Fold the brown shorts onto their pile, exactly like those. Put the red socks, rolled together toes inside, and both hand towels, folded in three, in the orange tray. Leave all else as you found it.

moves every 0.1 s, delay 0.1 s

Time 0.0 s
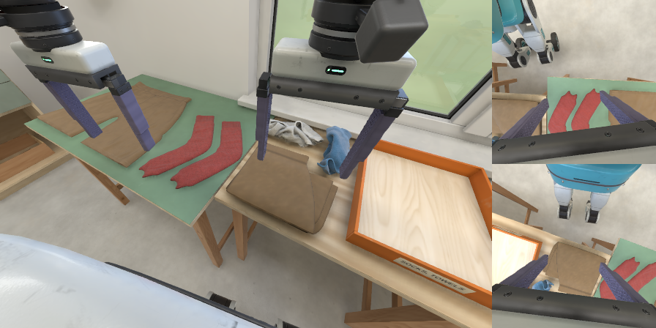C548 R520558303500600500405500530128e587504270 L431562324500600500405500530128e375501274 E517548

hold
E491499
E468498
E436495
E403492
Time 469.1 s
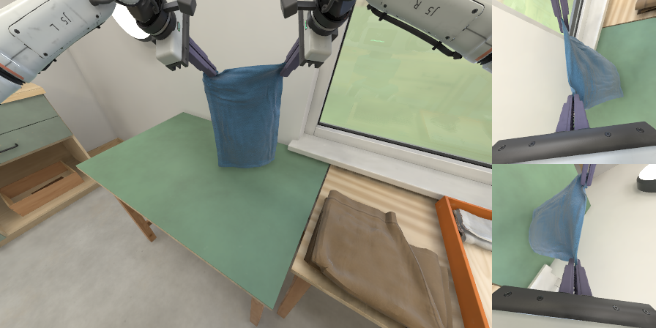C541 R524536392479569569500429571003e585516293 L472536392538565565500571429003e405524295 E500541

R501510493 L500510494
R500516490499500500500 L500516491499500500500
R500520487 L499520487
R500524483498500500500 L499525483498500500500
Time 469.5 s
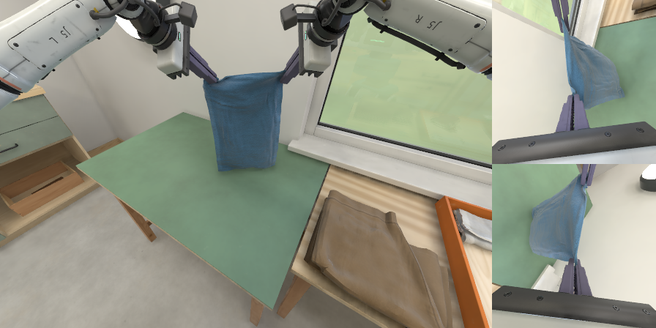C541 R524541389479569569500430571003e588517293 L472541389538566565500570429003e402526294 E500541

R501527479 L500527480
R501527477497500500500 L500527477498500500500
R501526475497500500500 L499526476497500500500e483506490
R500526474497500499500 L499526475496499500500e487505492
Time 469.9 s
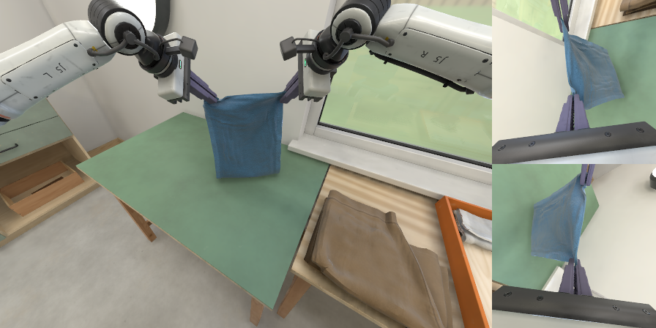C541 R524553380479571567501431573003e595522290 L472553380538567564500569427003e395532290 E500541

R500525474497500499500 L500525473
R500525473496500500500 L499525473497500501500
R500525473496499500500 L500524473496501500500
R500524473496499500500e512504492 L500524473496500500500
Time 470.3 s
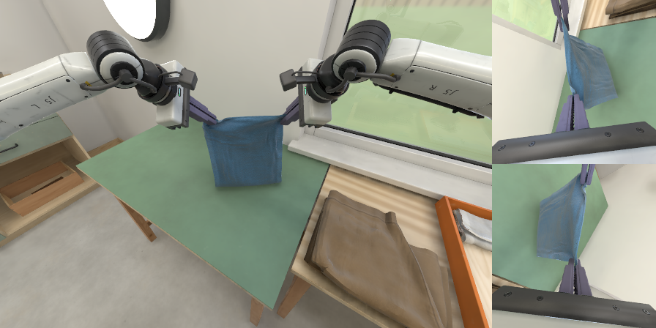C541 R524565366480574564500435576003e602527286 L472565367538570560500565424003e387536285 E500541

R500524473495500500500 L499525473495500500500
R500524473495500500500 L499525474494500500500
R500526473494500500500 L500525474494500500500
R500525474494500500500 L500526474495500501500
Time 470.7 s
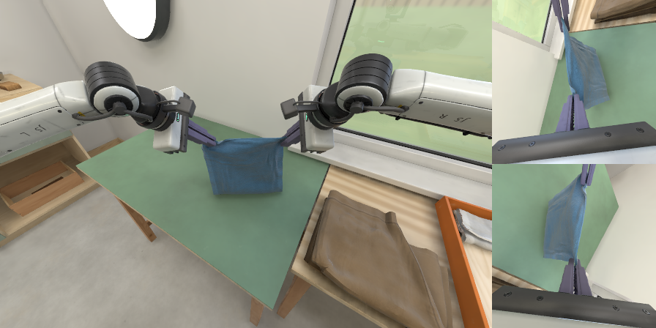C541 R524575356480578559500439580003e605528284 L472575356538574556500560420003e383539282 E500541

R500525473494500500500 L500526473495500501500
R500525473494500500500 L499525473494500500500
R500525473494500500500 L499524473494500500500
R500524472494499500500 L500524473494500500500
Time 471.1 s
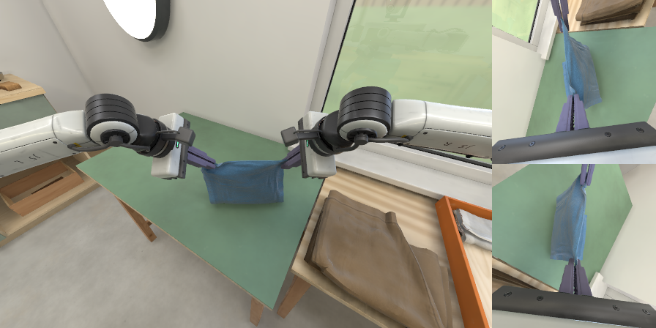C541 R524588343480583552501447585003e609533282 L472587343538578549500553415003e379544278 E500541

R500523472495499500500 L500524472494500500500e494503493
R500523472495500500500 L500523472494500501500
R500522472494500500500 L500521472495500501500
R500521471494500500500e503503497 L499521471494500500500
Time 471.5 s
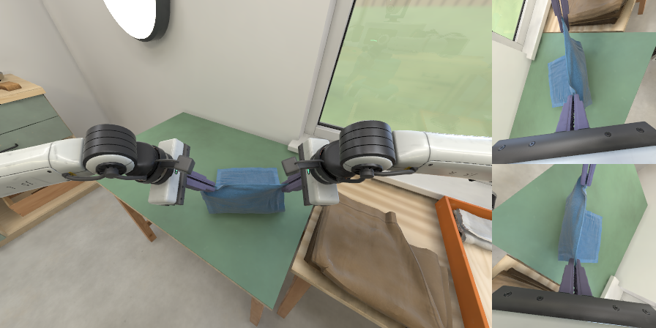C541 R524596332479586546500453588003e610536281 L472596332537582544500547412003e377545275 E500541

R500520470494500500500 L499520470493500500500
R500518470492500499500 L500519470492500500500
R500518470491500500500 L500519470491500500500
R500518469491500500500 L500518469491500500500
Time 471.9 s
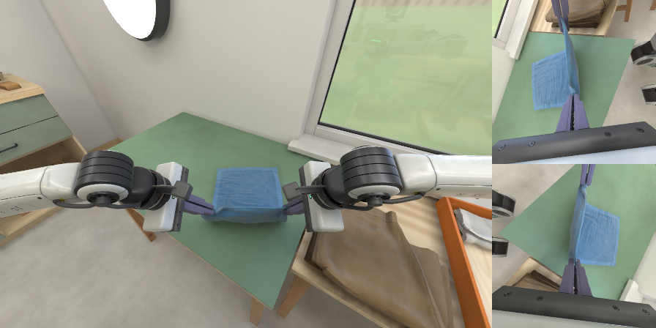C541 R524606317479591536501463593003e612538280 L472606317538586534500537407003e375549272 E500541

R500517468490500500500 L500517468491500500500
R500517467490500500500 L500517468491500501500
R500516467491500500500 L499517467491500501500e499502497
R500515467491500500500 L500515467491500500500
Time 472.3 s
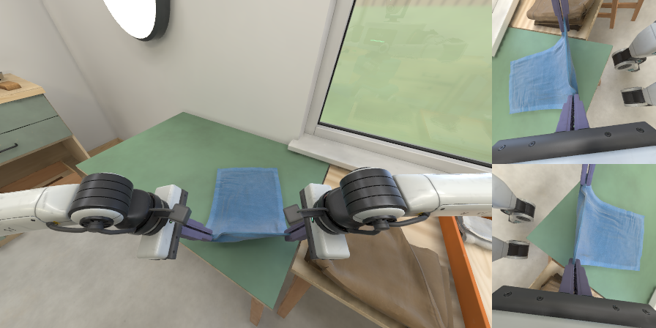C541 R524612304480595525501475597003e612541279 L472612305537590524500526403003e374551270 E500541

R500514468491500500500 L500514467491500500500
R500513471492500500500 L500512471491500500500
R500510475493500500500 L500509476493500500500
R500507481494499500500 L500507481495500500500
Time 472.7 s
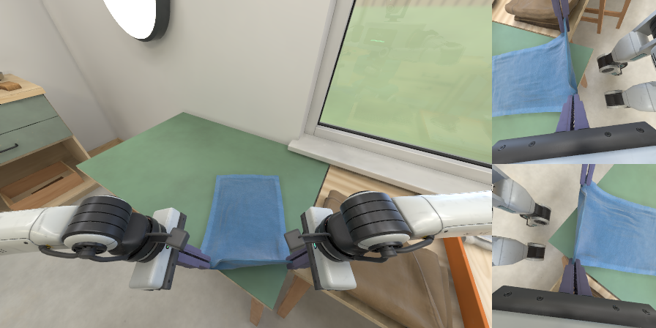C541 R524619290480597512501488599003e612546279 L472619290538592512500512401003e373554268 E500541

R500504487496500500500 L500505486496500500500
R500502492 L499503493
R500501497 L499501498
hold
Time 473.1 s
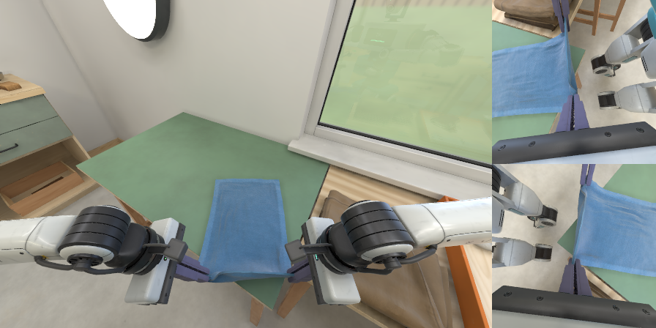C541 R524620286480597509501491600003e612547279 L472620286538592509500509400003e373554267 E500541

L500500500
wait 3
R501500501
hold
R500500500
Re500496501
